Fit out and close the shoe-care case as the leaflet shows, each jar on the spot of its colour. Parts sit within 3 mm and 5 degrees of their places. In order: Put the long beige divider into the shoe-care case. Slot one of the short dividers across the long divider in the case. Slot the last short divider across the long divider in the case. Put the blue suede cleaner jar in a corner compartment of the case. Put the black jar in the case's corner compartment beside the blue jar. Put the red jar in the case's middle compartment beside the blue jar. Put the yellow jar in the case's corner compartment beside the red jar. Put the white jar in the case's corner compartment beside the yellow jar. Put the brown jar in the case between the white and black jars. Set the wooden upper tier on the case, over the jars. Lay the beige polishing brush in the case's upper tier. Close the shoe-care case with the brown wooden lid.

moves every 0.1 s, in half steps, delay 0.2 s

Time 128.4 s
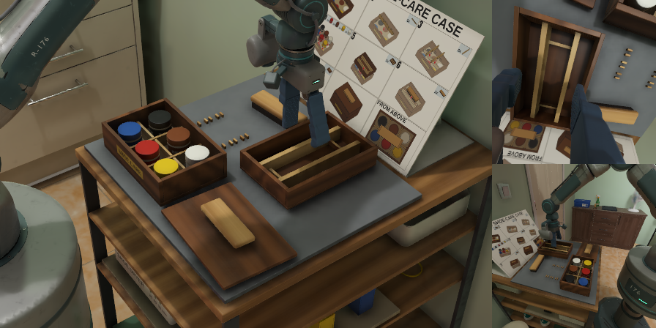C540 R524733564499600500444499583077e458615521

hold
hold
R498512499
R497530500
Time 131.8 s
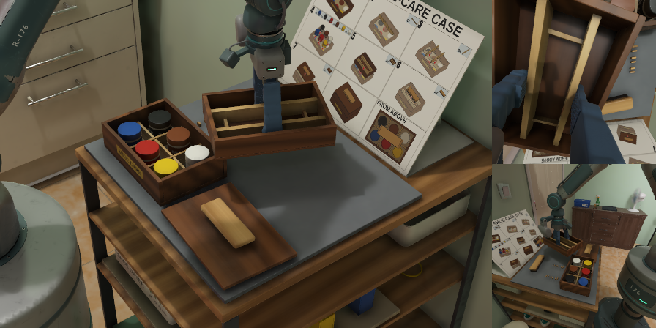C540 R508724563501600500489500599068e447604518

R389496499500580502500
R388496500501578502500
R395496501498574501500
R408494501498566501500
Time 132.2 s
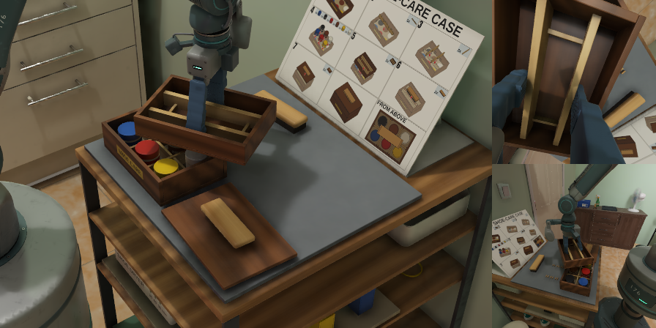C540 R484724563501600501547499588068e434596516

R432496500500548503500
R457496499500530503500
R480496499499514502500
R493496500
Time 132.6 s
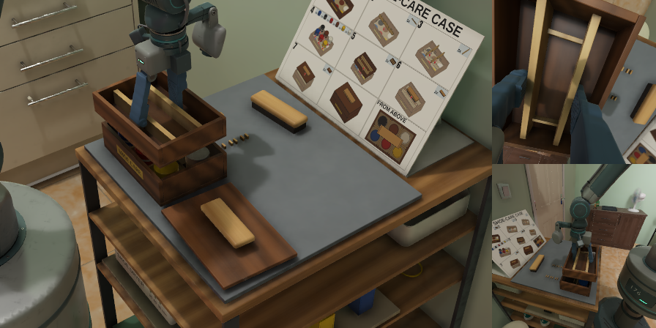C540 R467724564501600500580499560068e424591514

hold
hold
hold
hold
R503502502
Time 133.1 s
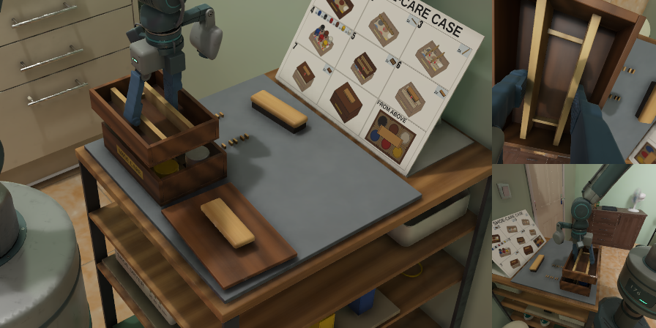C540 R466724564500600500582500557068e423591514

R510510507
R513516509
R511514508
R505512503
R502510501
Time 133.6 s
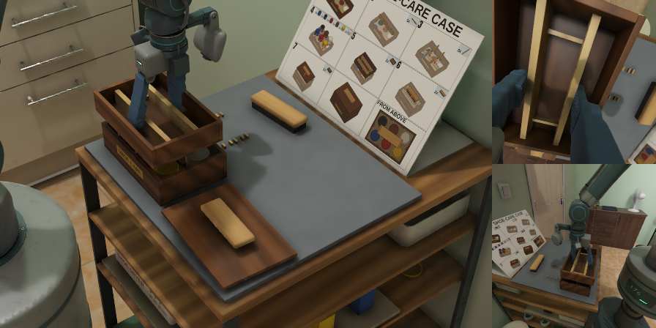C540 R468727565500600500582500558068e425593517

R498512499
R497512498
R497510498
R498506496
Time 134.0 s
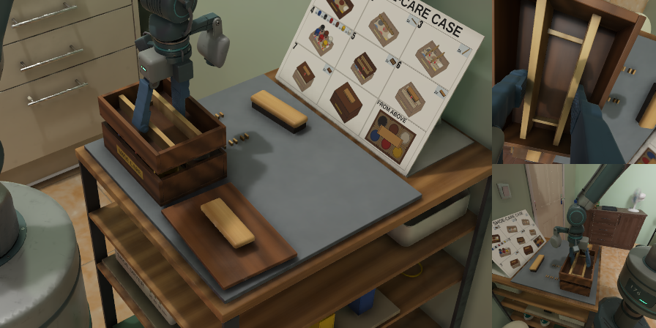C540 R469731566500600500582500558068e427595519

R500506497
R498506499
hold
R497498498
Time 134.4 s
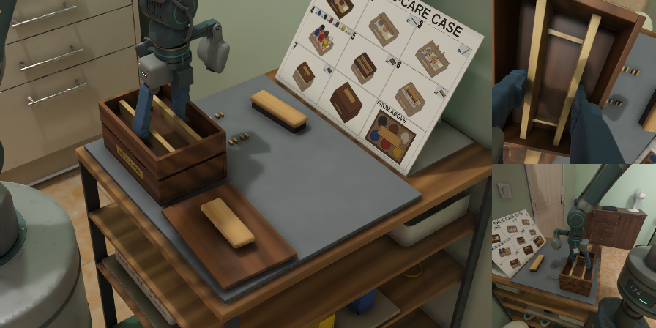C540 R469734566500600500582500558068e429596520

hold
hold
R498498499500500500510
R498498499500500500507
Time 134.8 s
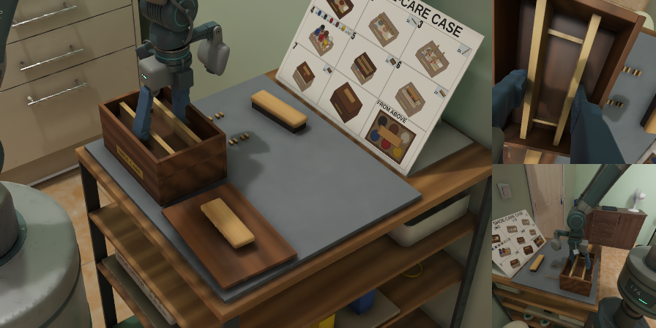C540 R469734566500600500582500558068e429596521

hold
hold
hold
hold
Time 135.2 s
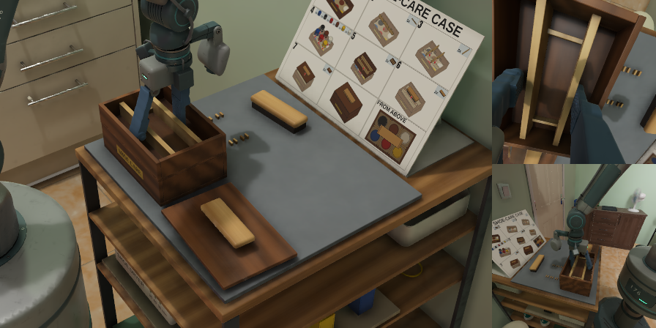C540 R469735566500600500582500558075e429596521

R498474499
R500450500
R498430499
R500426497
R504448501500490500500
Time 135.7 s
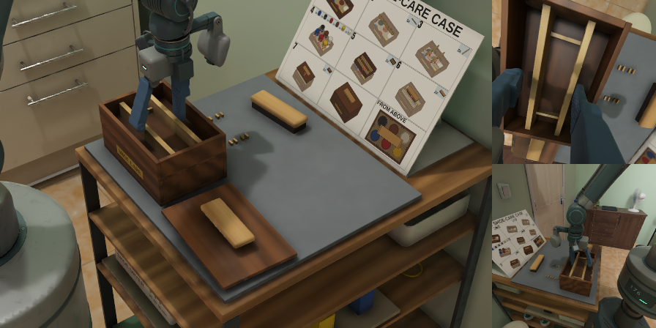C540 R469728566500600500582500558075e427594518

R512478504500474500495
R527496510498452499500
R539498512497430497493
R548498515497416497500
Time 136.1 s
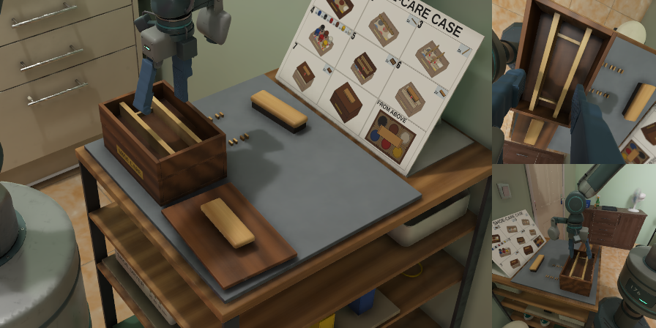C540 R471719567500600500573500568070e423591514

R550498515499408496494
R551498517500406496500
R551498518501406496495
R552496518502404496500
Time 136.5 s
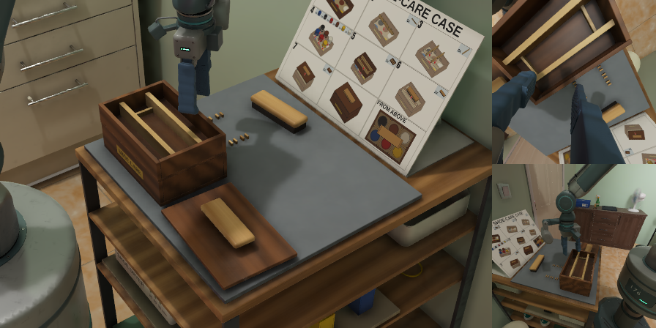C540 R482719571503600499519500598060e428594517

R553496518502404496497
R551496517503406495500
R551498519502406495500
R550498519502404497500
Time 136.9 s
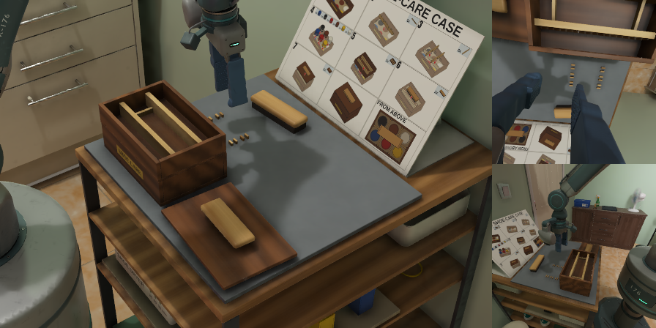C540 R494719575505600503451500587051e434598520

R550498520503404497500
R552500517505406497500
R550504516505406497500
R548526518504404499500
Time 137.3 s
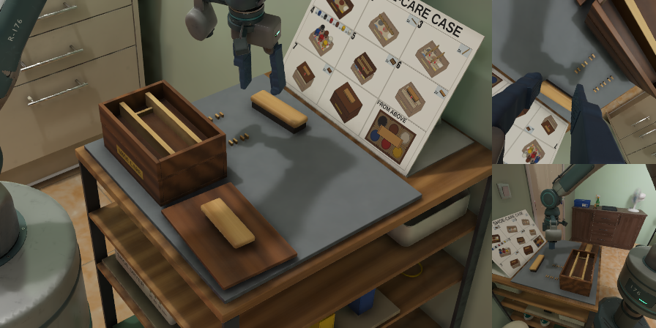C540 R503719579503600507410500543051e441603522

R548548517504404500500
R547568516504410500500
R542572513504422499500
R528560511503442499500
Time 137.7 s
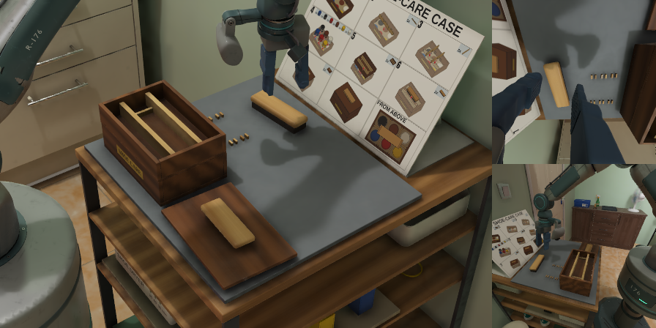C540 R514725583496599511404499474051e452613526

R516536505503464499500
R504514501501482498500
R501502498
hold
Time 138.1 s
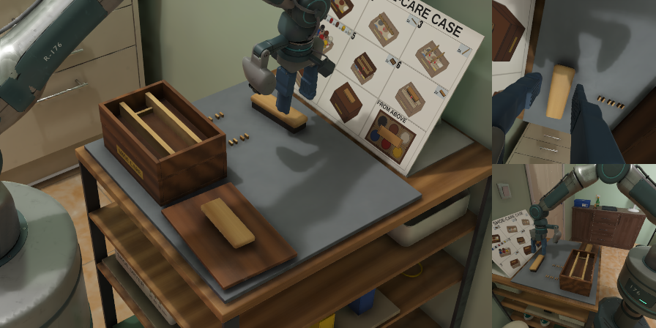C540 R521738586491599510424499434051e461625530

hold
R497512497
R497526497
R497530497
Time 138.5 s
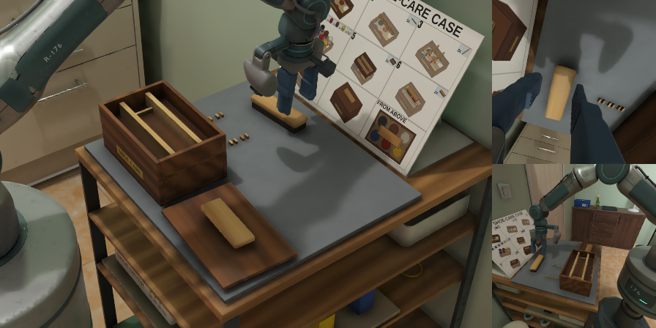C540 R522739586491599510426500433051e462626530

R499524499
R500520500
R500518500
R500512500
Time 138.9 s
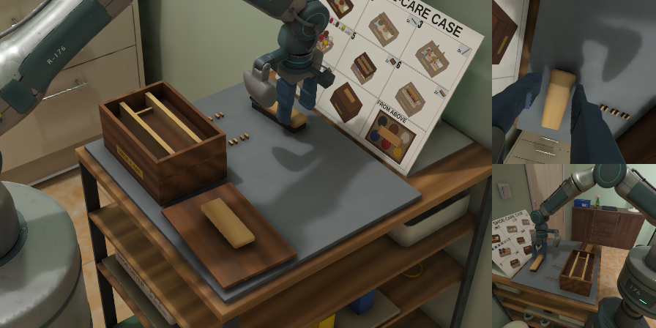C540 R522746586491599510426500433051e463629531

R500504500
R500498500
hold
hold
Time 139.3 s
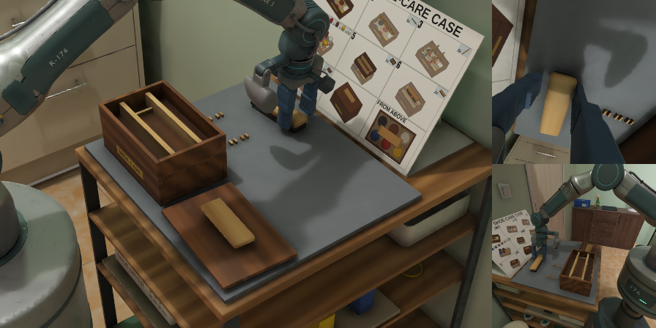C540 R522748586491599510426500433051e464631532

R499496499500500500460
R499496499500500500460
R499498499500500500460
R497498497500500500460
R497498497500500500490
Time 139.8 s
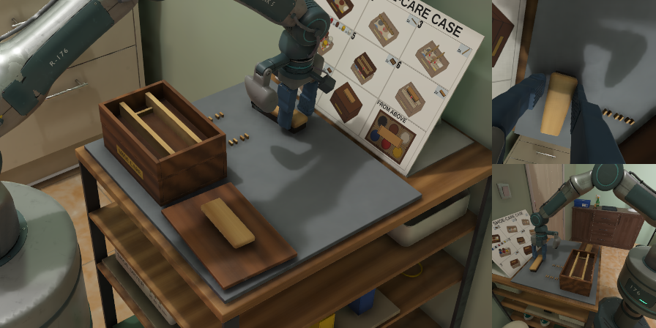C540 R522748586491599510426500433046e464631532

R497498497500500500490
R499498499500500500490
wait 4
R497474497
R494448497
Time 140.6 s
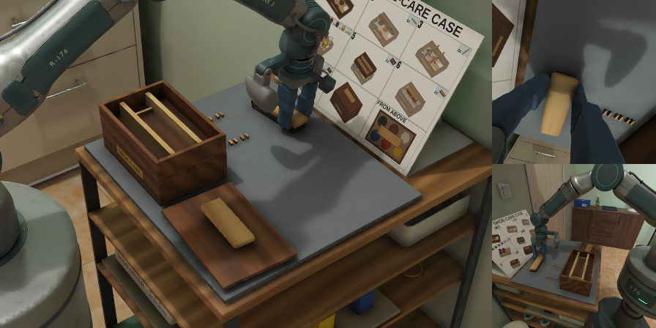C540 R522748586491599509426500433040e464632532

R485410492501502499500
R471388482499502499500
R444376463497504497500
R419384450497506497500
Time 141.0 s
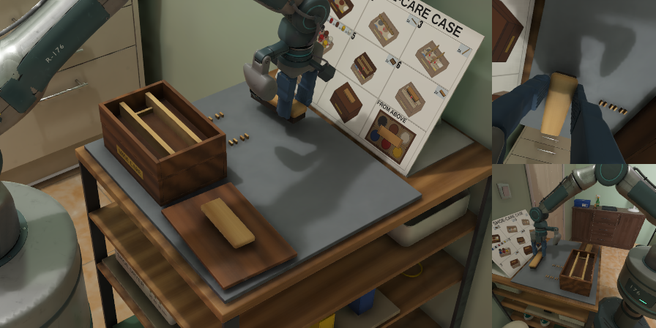C540 R521739586492599510426500433040e461625530

R404410440494506498500
R395444435494506498500
R393476435494506498500
R392492433494506498500
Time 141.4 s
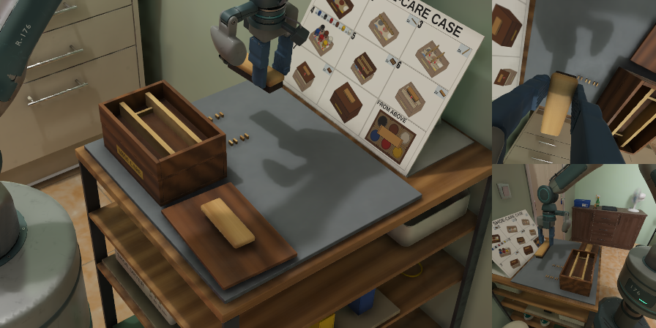C540 R506716576495600508423501436040e445604520

R392498433493506499500
R393500433493508500500
R398510436494508498500
R408522443494506498500
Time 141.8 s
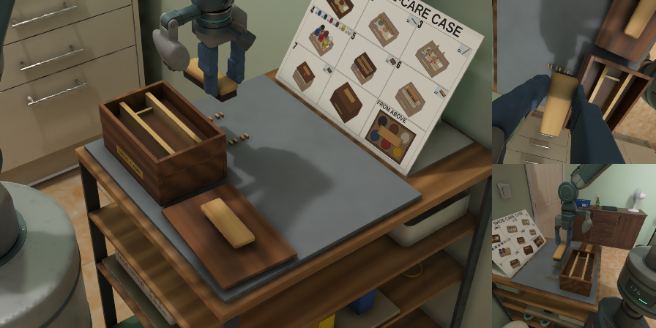C540 R487713564498600505421501439040e428591510

R434528458
R459524474497502501500
R480514486
hold
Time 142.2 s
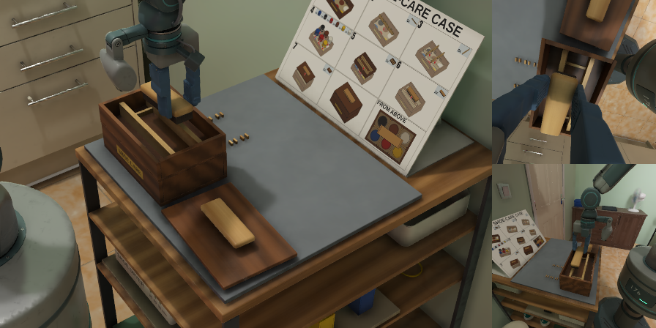C540 R467716552500600501418501443040e417586503

hold
hold
R498512499
R497526498
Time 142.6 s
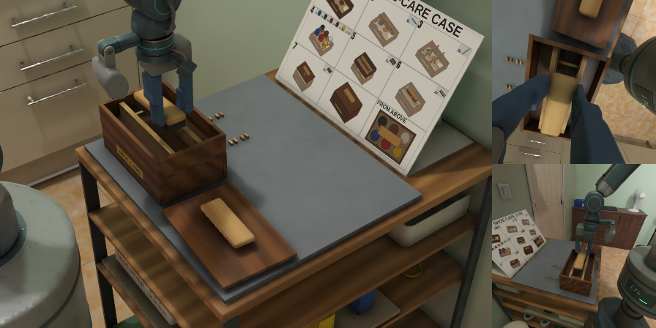C540 R464719549500600500417500444040e417586503

R498530499
R498522499
R497520498
R497518498
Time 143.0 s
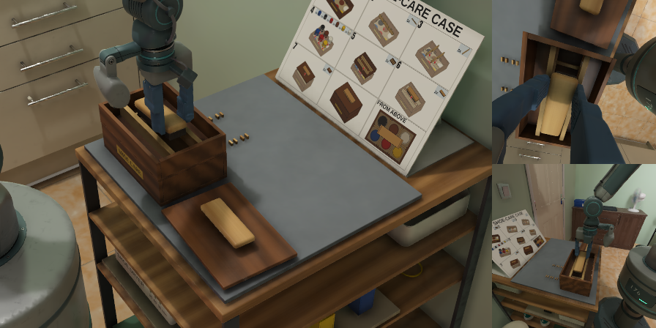C540 R464724549500600500417500444040e419587506

R498512499
R498504499498500499510
R497500498498500499507
R498498499500500500500
